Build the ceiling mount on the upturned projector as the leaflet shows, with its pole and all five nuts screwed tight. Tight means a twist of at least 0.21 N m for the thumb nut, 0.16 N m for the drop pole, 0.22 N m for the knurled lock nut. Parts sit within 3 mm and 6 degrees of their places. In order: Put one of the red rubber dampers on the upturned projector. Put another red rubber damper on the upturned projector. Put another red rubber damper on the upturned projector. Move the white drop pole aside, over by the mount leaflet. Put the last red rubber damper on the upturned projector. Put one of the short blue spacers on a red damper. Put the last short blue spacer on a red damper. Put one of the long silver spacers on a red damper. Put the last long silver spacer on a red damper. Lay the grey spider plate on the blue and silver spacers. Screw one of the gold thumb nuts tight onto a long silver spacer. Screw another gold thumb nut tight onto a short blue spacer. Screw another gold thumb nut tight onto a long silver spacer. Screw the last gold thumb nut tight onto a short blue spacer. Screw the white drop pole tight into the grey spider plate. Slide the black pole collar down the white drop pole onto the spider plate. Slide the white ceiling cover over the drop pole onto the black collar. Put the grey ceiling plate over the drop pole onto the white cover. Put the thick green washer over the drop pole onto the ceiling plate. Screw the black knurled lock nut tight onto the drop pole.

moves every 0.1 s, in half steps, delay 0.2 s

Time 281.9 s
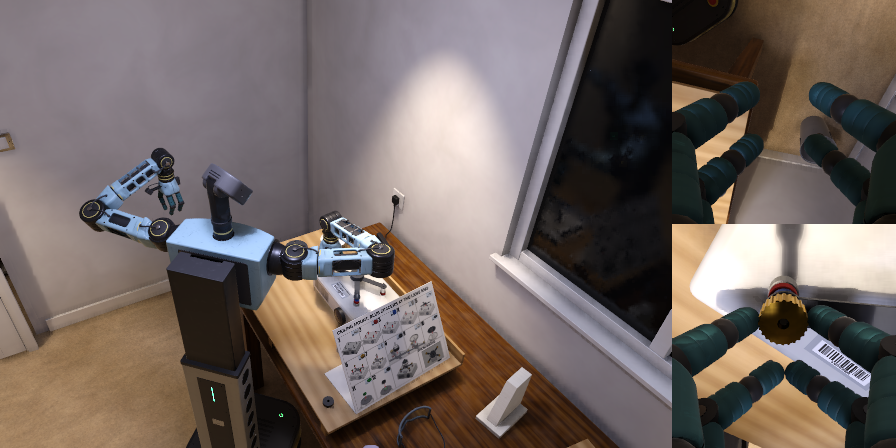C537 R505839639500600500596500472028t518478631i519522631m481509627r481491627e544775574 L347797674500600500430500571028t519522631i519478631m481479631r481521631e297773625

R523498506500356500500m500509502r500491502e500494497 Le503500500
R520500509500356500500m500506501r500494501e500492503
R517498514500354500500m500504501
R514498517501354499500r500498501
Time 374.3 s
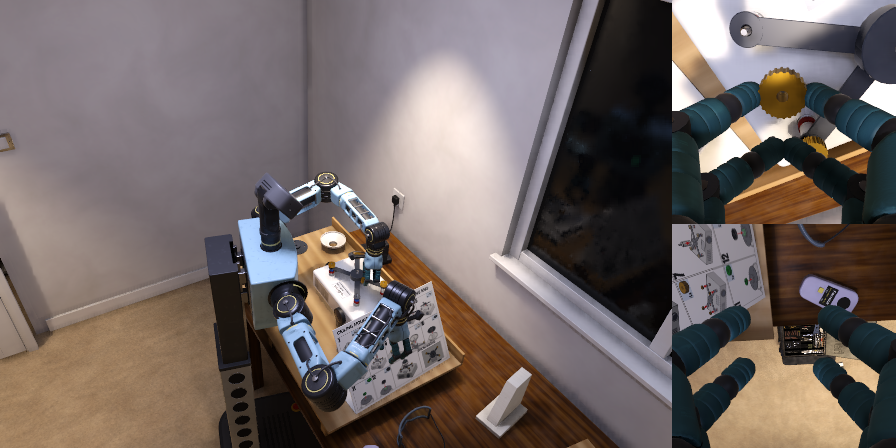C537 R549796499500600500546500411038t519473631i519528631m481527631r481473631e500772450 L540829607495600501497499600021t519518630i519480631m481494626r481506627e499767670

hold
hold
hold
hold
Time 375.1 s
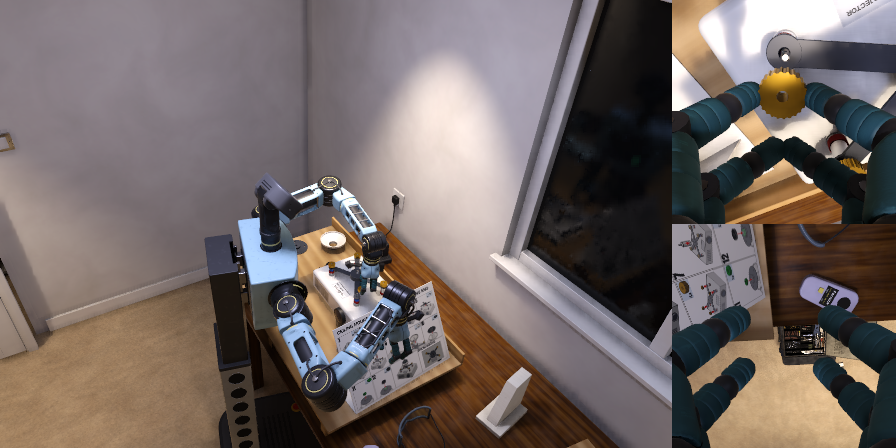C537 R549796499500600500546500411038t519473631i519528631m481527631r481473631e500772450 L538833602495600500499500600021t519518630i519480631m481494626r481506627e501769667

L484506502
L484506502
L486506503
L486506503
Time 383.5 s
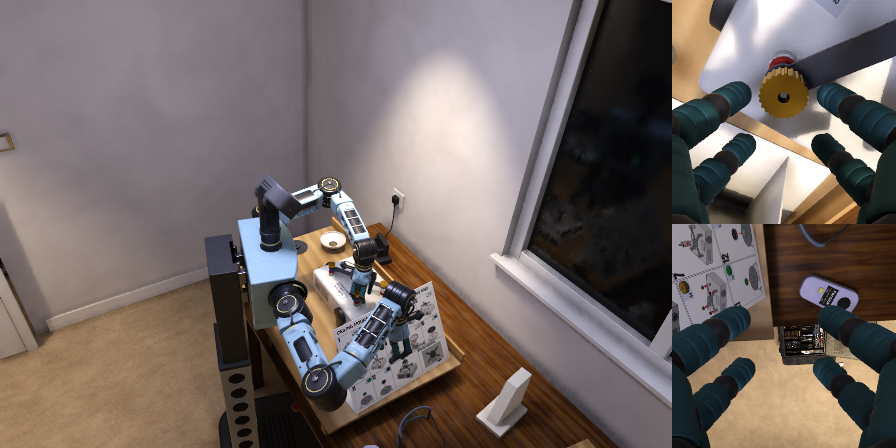C537 R549796499500600500546500411038t519473631i519528631m481527631r481473631e500772450 L534839600500600500535500594037t519527631i519473631m481474631r481526631e501771669

hold
L496498502500494500500
hold
hold
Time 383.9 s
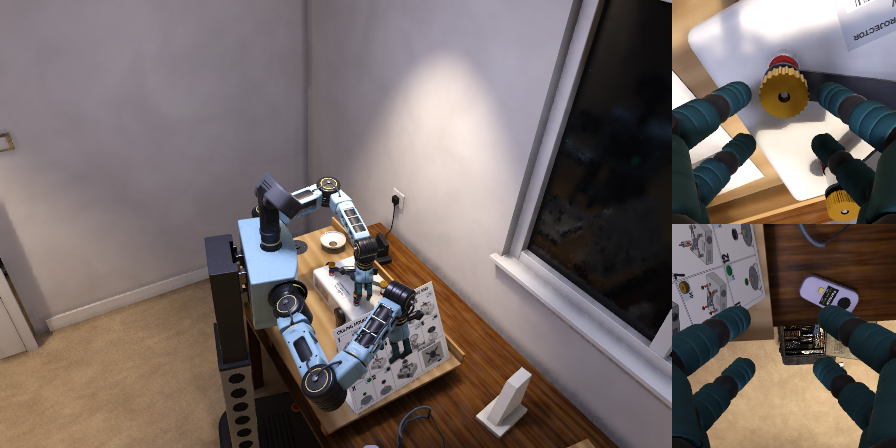C537 R549796499500600500546500411038t519473631i519528631m481527631r481473631e500772450 L534839602500600500492500600037t519527631i519473631m481474631r481526631e500772670

hold
L499500502t500489500i500511500m500511500r500488500
L499500502498502499500i500512500
L499500502498504499500t500489500i500512500m500511500r500489500
L497498501498512499500t500497499i500506498m500505498r500494498
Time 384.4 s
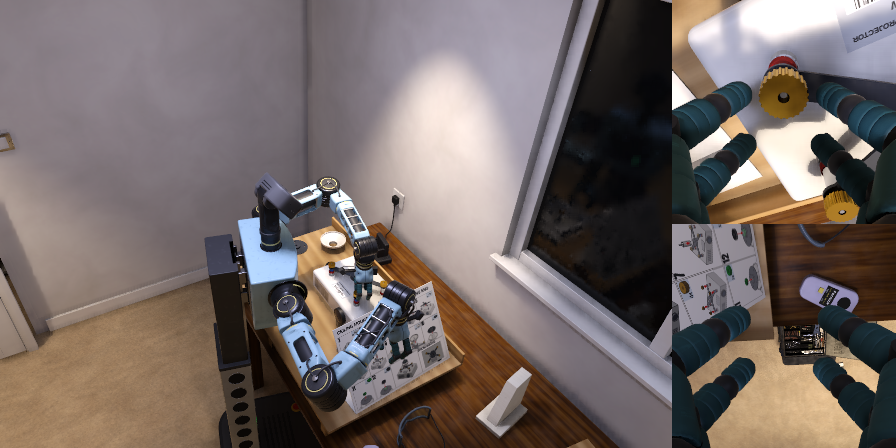C537 R549796499500600500546500411038t519473631i519528631m481527631r481473631e500772450 L534839602500600500491500600033t519524631i519475631m481476631r481524631e500772670

L497500493500546500500t500490495i500516493m500513494r500487493e506492492
L496500488500586500500t500484492i500526487m500520489r500479488
L492500483501620498500i500527487
L489498481501636498500t500482493i500528487m500514493r500486493
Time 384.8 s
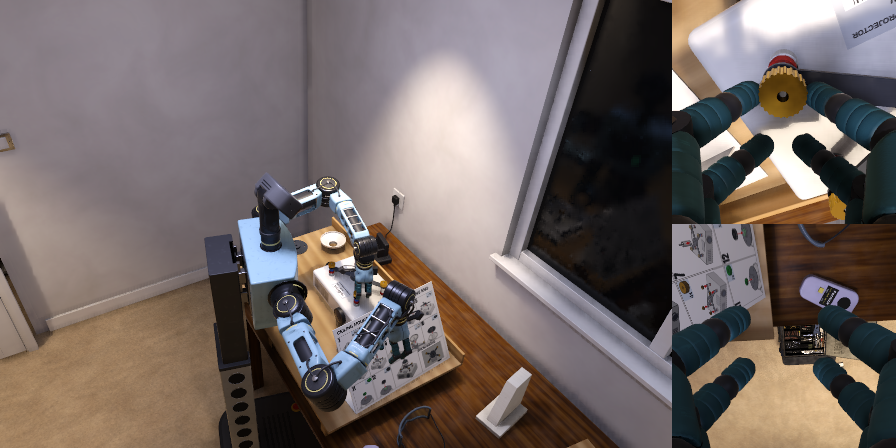C537 R549796499500600500546500411038t519473631i519528631m481527631r481473631e500772450 L534839602500600500499500600022t519519631i519480631m481488629r481512629e500772670

L483498482501642498500
L481498485500644500500
L476498489500646500500
L476498493500646500500
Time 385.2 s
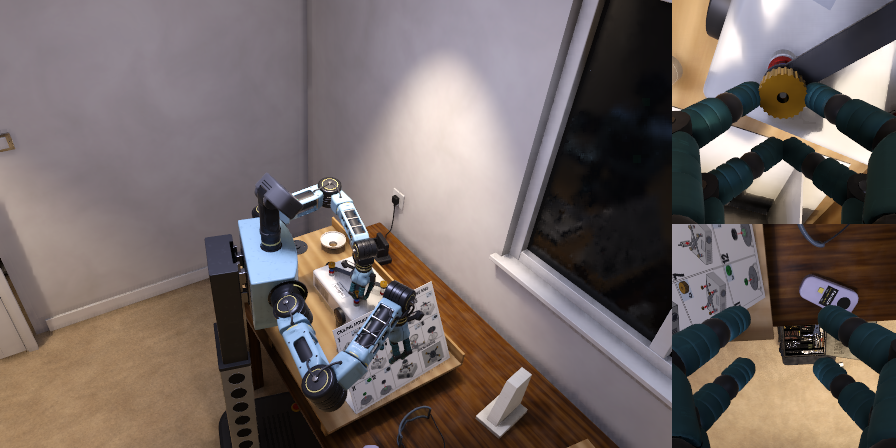C537 R549796499500600500546500411038t519473631i519528631m481527631r481473631e500772450 L533839599500600500564500577021t519518630i519481631m481494626r481505626e501771668

L474500500501646498500
L473500504501646498500
L475500510501644498500e493494507
Re502500501 L477498513500644500500e490492512
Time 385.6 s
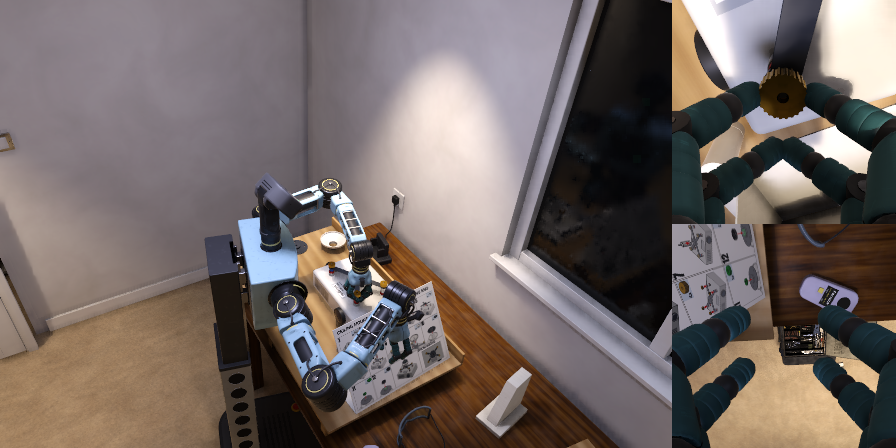C537 R549796499500600500546500411038t519473631i519528631m481527631r481473631e500772450 L530839597500600500600500506021t519518630i519481631m481494626r481505626e501772668

L479498517500644500500
L483498522500646500500
L486500524500646500500
L492500526501646498500
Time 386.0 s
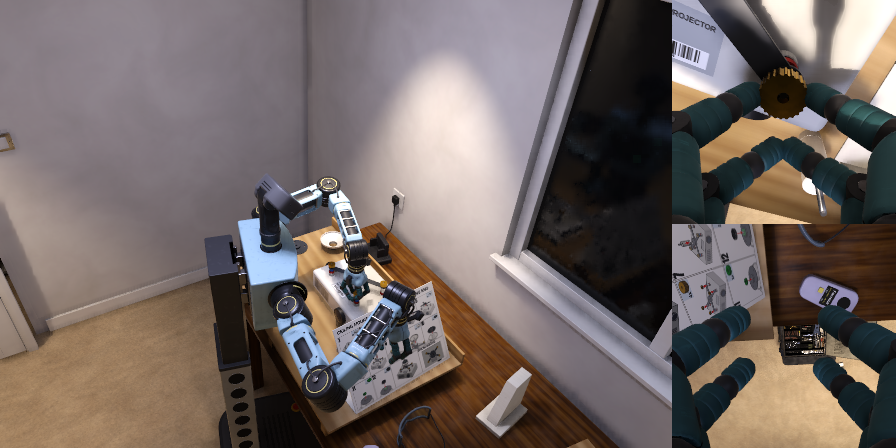C537 R549796499500600500546500411038t519473631i519528631m481527631r481473631e500772450 L526839598500600500573500432021t519518630i519481631m481494626r481505626e500771670

L497500527501644498500
L501500527501644498500
L507500526500644500500e487494516
Re502500501 L511500524500646500500
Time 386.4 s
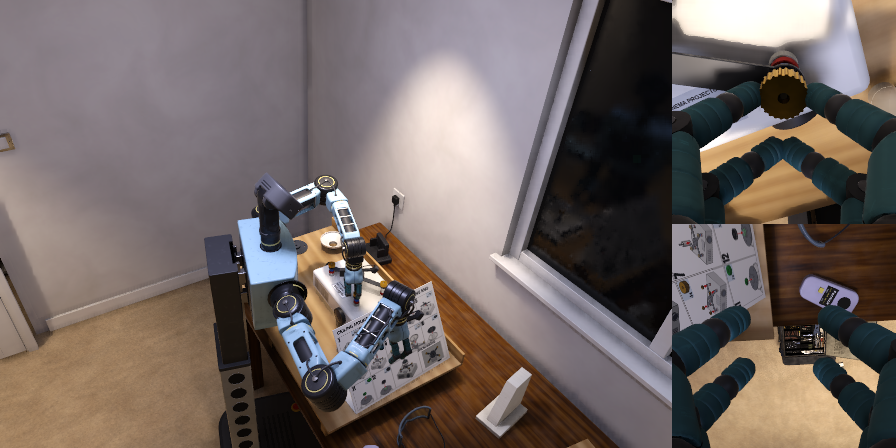C537 R549796499500600500546500411038t519473631i519528631m481527631r481473631e500772450 L525839602500600500500500400021t519518630i519481631m481494626r481505626e497771673

L516500520500646500500
L518500517501646498500
L521498512501644498500e500496500
L522498507501644498500e503496495
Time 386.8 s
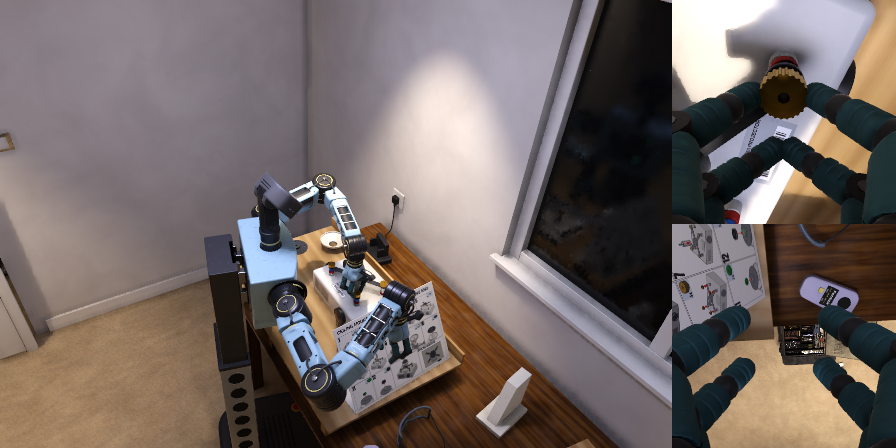C537 R549796499500600500546500411038t519473631i519528631m481527631r481473631e500772450 L526839605500600500427500432021t519518630i519481631m481494626r481505626e496771675

L522500503500644500500e506498494
L523500498500646500500e509500489
L522500493500646500500e513498484
Re502500501 L518500490501638498500
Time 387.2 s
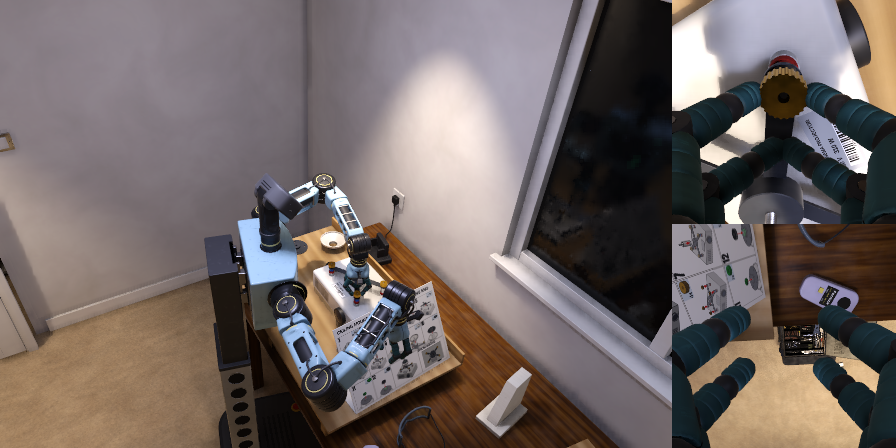C537 R549796499500600500546500411038t519473631i519528631m481527631r481473631e501772450 L530839607500600500400500506021t519518630i519481631m481494626r481505626e496771674

L511498491501600498500
L506498494500556500500
L501500498
L499500502498506499500
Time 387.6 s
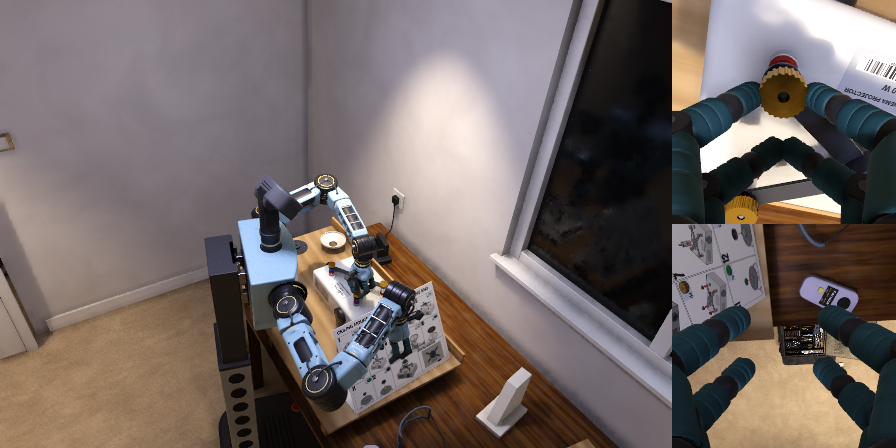C537 R549796499500600500546500411038t519473631i519528631m481527631r481473631e501772450 L533839605500600500431500573021t519518630i519481631m481494626r481505626e498770672

hold
hold
hold
Lt500491497i500515495m500507497r500493497
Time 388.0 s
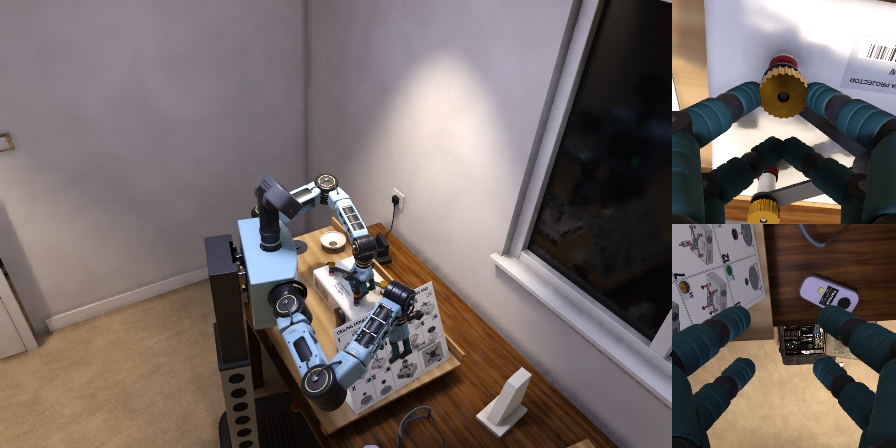C537 R549796499500600500546500411038t519473631i519528631m481527631r481473631e500772450 L533839605500600500439500579021t519518630i519481631m481494626r481505626e498770672

L496500502500492500500t500501500i500500499m500501500r500501500
L493498507500454500500t500502500i500498500m500498500r500502500
L486500510500412500500t500504500i500496500m500496500r500504500
L481498511500378500500t500507500i500493500m500488502r500512502
L477500509499362502500t500508500i500493500m500486503r500515503
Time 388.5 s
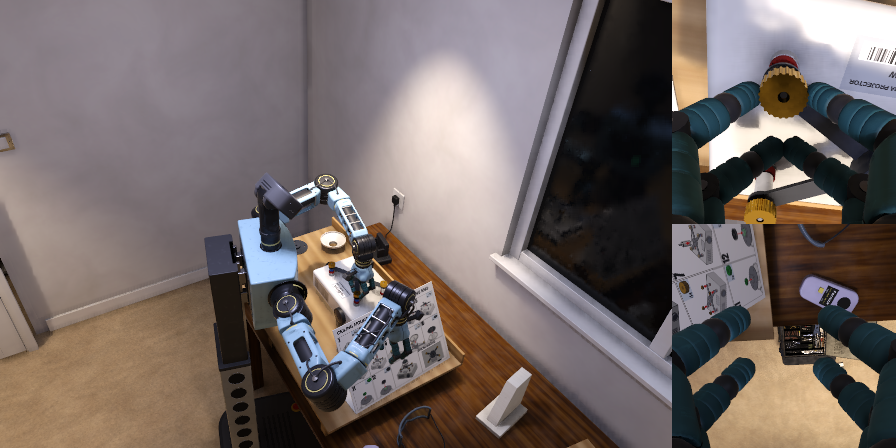C537 R549796499500600500546500411038t519473631i519528631m481527631r481473631e500772450 L533839605500600500434500575025t519520631i519479631m481493627r481507627e498770672

L474498507499358502500t500503500i500497500m500487503r500514503
L474500502499356502500m500491502r500510502
L473498497500354500500m500494501
L477500492500354500500m500496501r500504501
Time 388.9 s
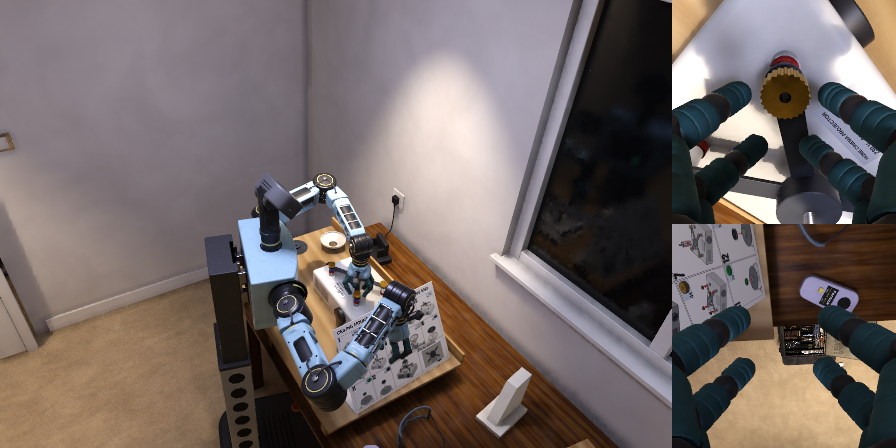C537 R549796499500600500546500411038t519473631i519528631m481527631r481473631e500772450 L530839607500600500401500513038t519528631i519473631m481480630r481520629e496771674

L479498488500354500500
L481500485500354500500e506500494
L485498483500354500500e509496489
L489500481500354500500e513494484
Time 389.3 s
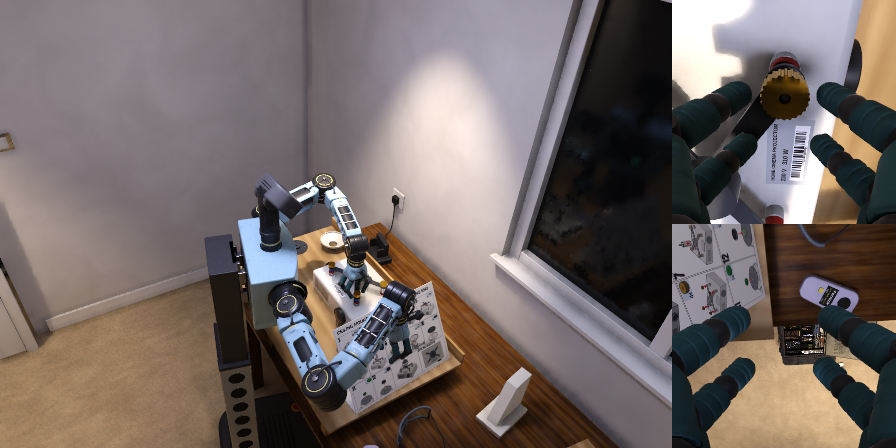C537 R549796499500600500546500411038t519473631i519528631m481527631r481473631e500772450 L527839606500600500422500437037t519526631i519473631m481474631r481526631e496771675

L493498478500354500500
L498498477498354499500
L503498478498356499500
L506500480497356501500
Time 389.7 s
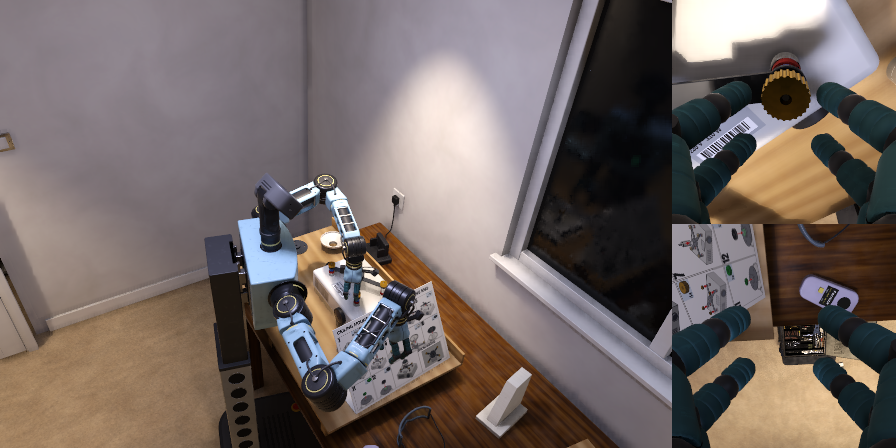C537 R549796499500600500546500411038t519473631i519528631m481527631r481473631e500772450 L525839602500600500493500400037t519526631i519473631m481474631r481526631e497771673

L511500483499354502500
L514500486499354502500
L518498490500354500500e512500486
L520498494500354500500e510494485
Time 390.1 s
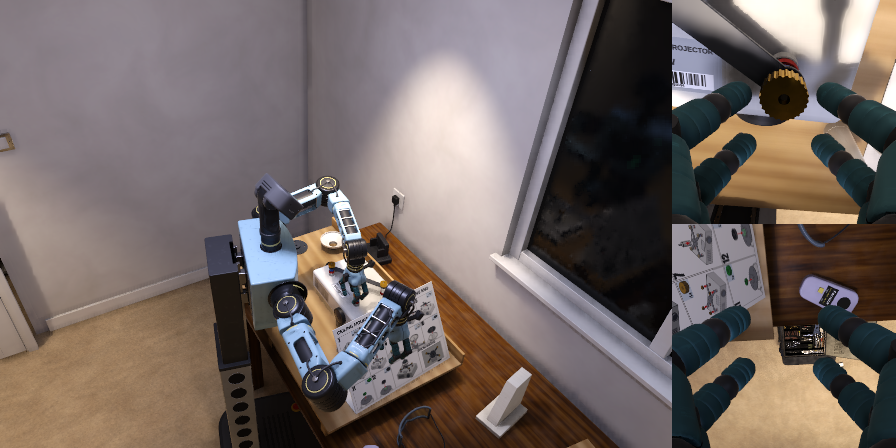C537 R549796499500600500546500411038t519473631i519528631m481527631r481473631e500772450 L526839599500600500568500426037t519526631i519473631m481474631r481526631e500771670

L520498499500354500500
L519500503500354500500
L519498508500356500500
L518498512500356500500
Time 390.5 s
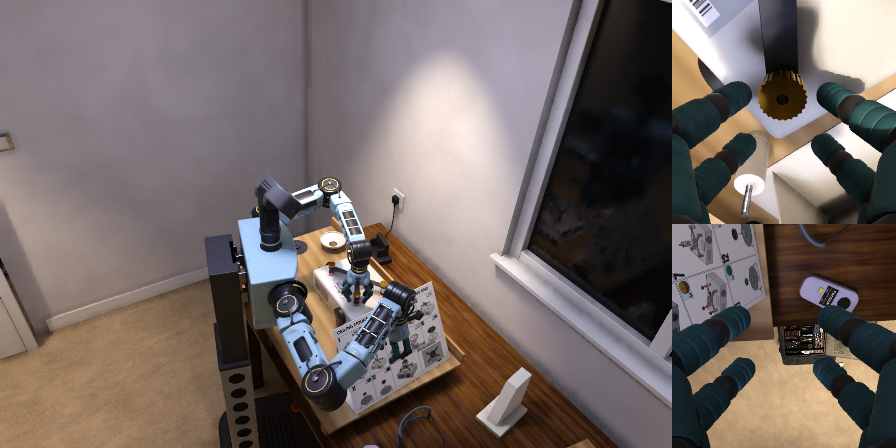C537 R549796499500600500546500411038t519473631i519528631m481527631r481473631e500772450 L530839597500600500600500499037t519526631i519473631m481474631r481526631e501771668

L515498517500356500500
L513498520500354500500
L509500523500354500500
L503500524500362500500
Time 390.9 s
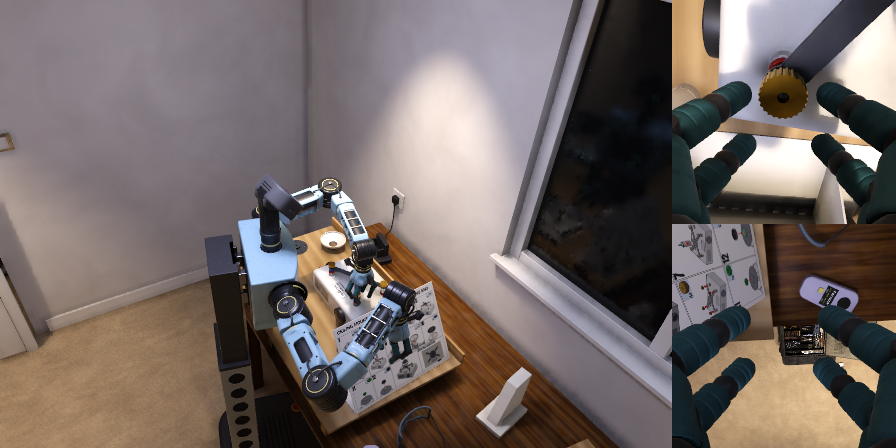C537 R549796499500600500546500411038t519473631i519528631m481527631r481473631e501772450 L533839599500600500569500572037t519526631i519473631m481474631r481526631e501771668

L501500517500400500500
L498498511500444500500
hold
hold
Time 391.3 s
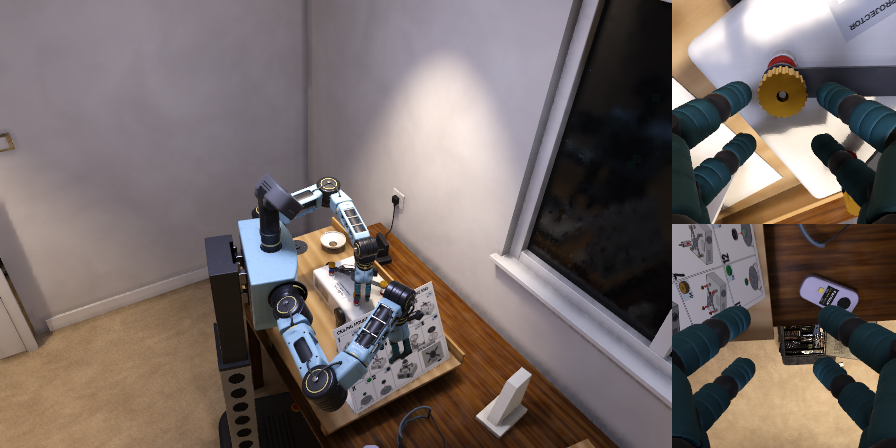C537 R549796499500600500546500411038t519473631i519528631m481527631r481473631e501773450 L534839602500600500501500600037t519526631i519473631m481474631r481526631e500772670

hold
hold
L497500501t500489500i500512500m500512500r500488500
L496500499499502497500
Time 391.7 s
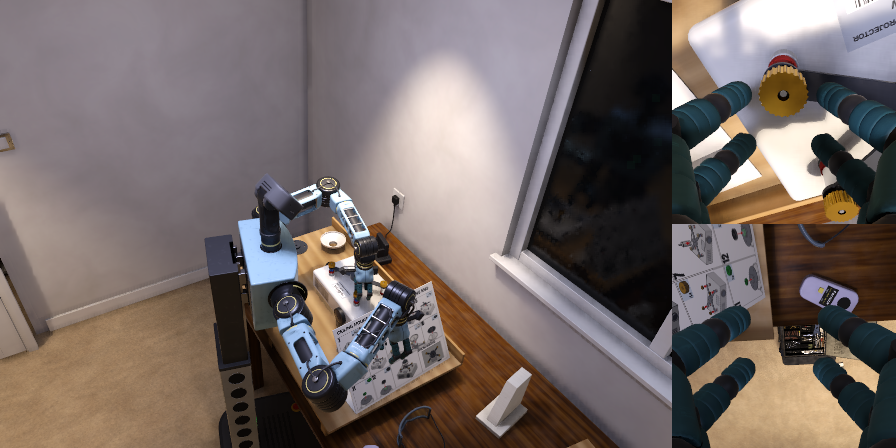C537 R549796499500600500546500411038t519473631i519528631m481527631r481473631e501773450 L534839602500600500491500600037t519526631i519473631m481474631r481526631e500772670

L496500499499504497500t500489500i500511500m500511500r500489500
L496500499499512497500t500498499i500506498m500505498r500495498
L497500493500546500500t500491496i500517493m500512494r500488494e506492492
L494500487500586500500t500484493i500526487m500520489r500480489
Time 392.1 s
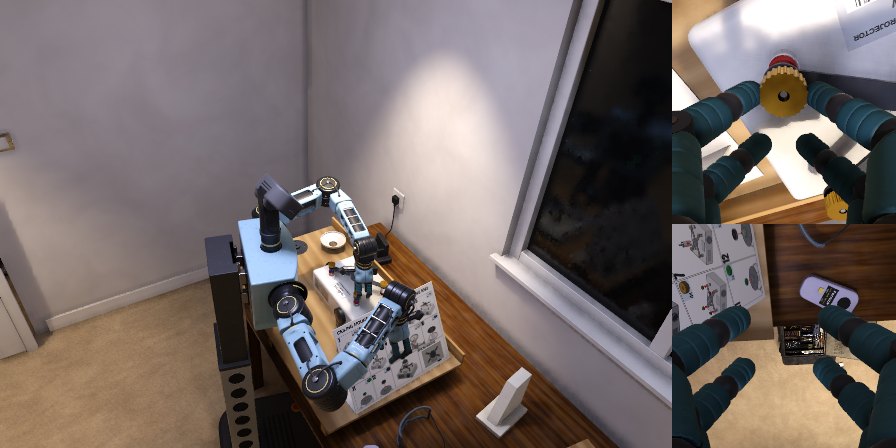C537 R549796500500600500546500411038t519473631i519528631m481527631r481473631e501772450 L534838602501600500493500600023t519519632i519480632m481485631r481515631e500772670

L492500483502620501500t500484493i500526487m500518490
L488500482501636498500t500481493i500529487m500514493r500486493
L483500482501642498500i500528487
L480498487500644500500
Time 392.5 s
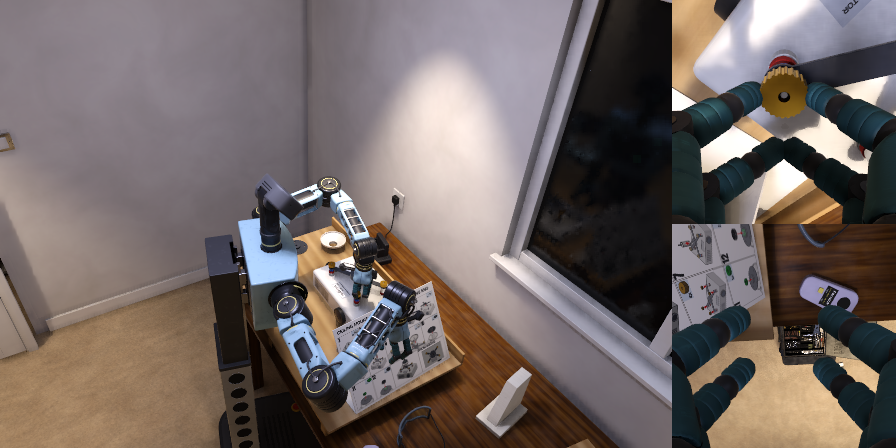C537 R550796499500600500546500411038t519473631i519528631m481527631r481473631e501773450 L534839600500600500538500592021t519519630i519481631m481495626r481506626e500771669

L476498489500646500500
L476500493500646500500
L472500498501646498500e498496503
L473500504501644498500e496496507
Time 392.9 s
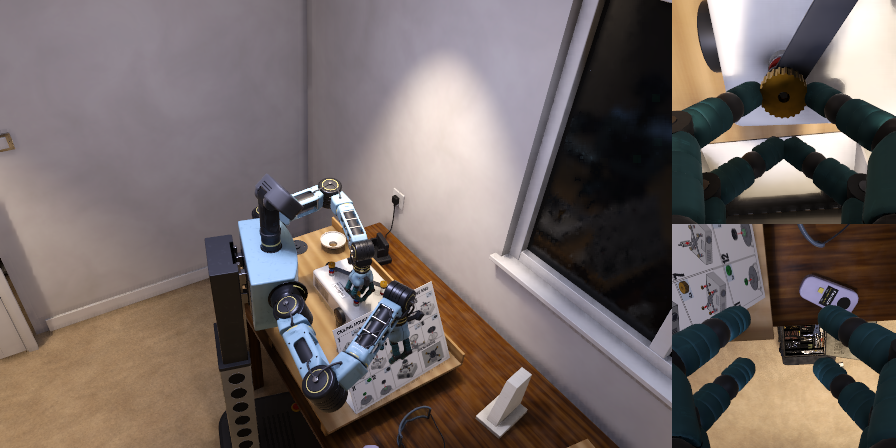C537 R549796499500600500546500411038t519473631i519528631m481527631r481473631e501772450 L531839597500600500593500536021t519518631i519481631m481495627r481506626e501772668

L474500507501644498500e493496510
L477500513500644500500e492496509
L479500517500646500500
L482500519501646498500
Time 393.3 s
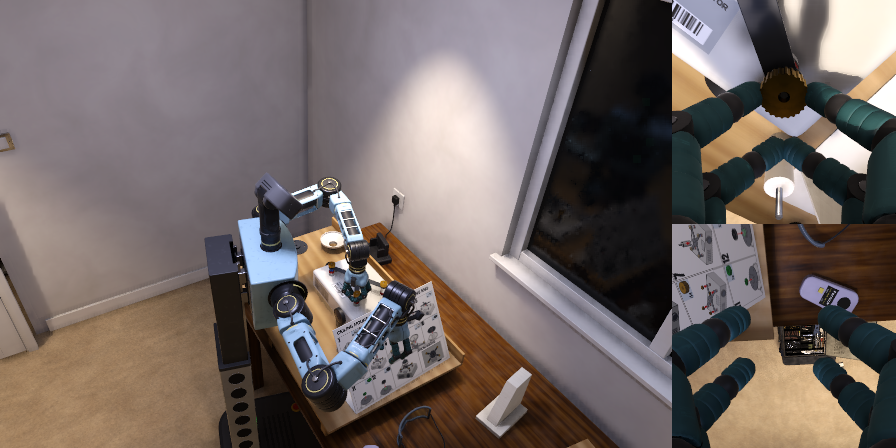C537 R549796499500600500546500411038t519473631i519528631m481527631r481473631e500772450 L527839597501600500590499457021t519518631i519481631m481495627r481506626e501771668

L487500523501646498500
L491500525501646498500
L495500526503646499500
L501500524503644499500
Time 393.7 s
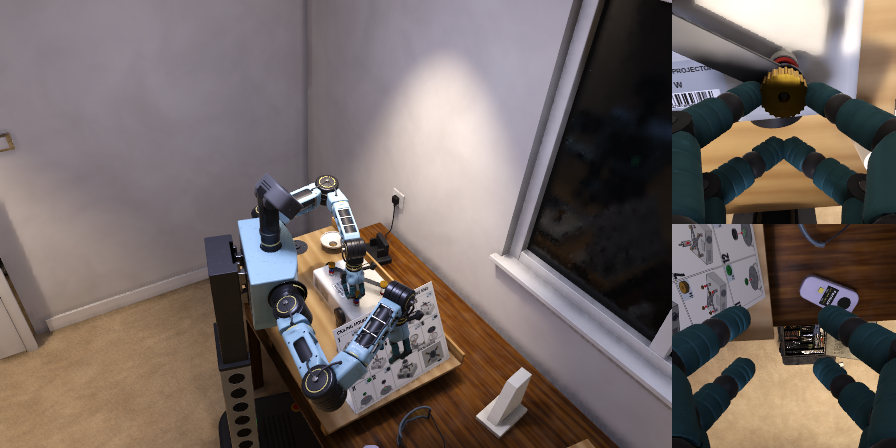C537 R549796499500600500546500411038t519473631i519528631m481527631r481473631e500772450 L525839600501600500530499405021t519518631i519481631m481495627r481506626e499771671

L506500523502644501500e491496511
L509500523500644500500e490496512
L514500519500646500500e493496507
L518500517501646498500e495496504
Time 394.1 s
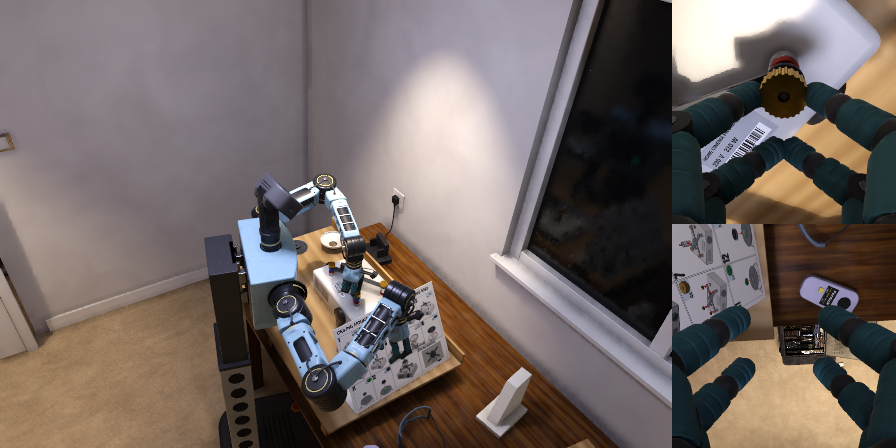C537 R549796500500600500546500411038t519473631i519528631m481527631r481473631e500772450 L525839604500600500452500412021t519518631i519481631m481495627r481506626e496771674

L519500510501646498500
L522498507501646498500
L522500503500646500500
L521500497501646498500
